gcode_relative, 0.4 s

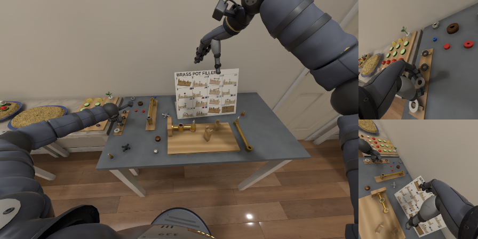R 611 -18 410, 0 0 -100, 71 71 0, 96, tips 15 -12 123, 21 106 124, 4 106 125, -13 107 122, -28 104 102. L 573 473 22, 0 0 -100, -67 -74 0, 25, tips 15 -26 124, 24 -67 126, 6 -67 125, -10 -40 63, -21 -39 56. Base. Camera 129 13 608, 67 11 -73, 16 -99 0

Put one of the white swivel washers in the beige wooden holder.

T2 G91 G1 X0.1 Y0.2 Z3.8 A0.0 B0.0 C0.0 S10.4
T2 M100 (ring) 0.2 -0.3 -2.8
T2 M100 (little) -0.4 -0.1 -2.3
